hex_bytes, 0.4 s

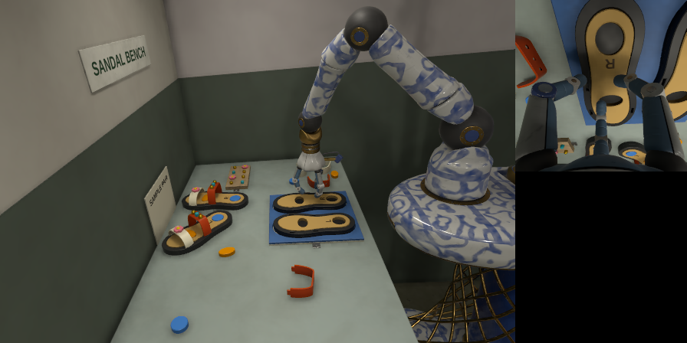R 135 582 1005, 1 100 1, -59 1 -80, 47, tips 0 -33 147, 26 15 147, -28 16 147. Base. Camera 638, -4 44 90, 100 9 0

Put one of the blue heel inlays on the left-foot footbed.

48956A7BE7EC804AFCA8A8008107FB8128077FB8087F97F1800800800
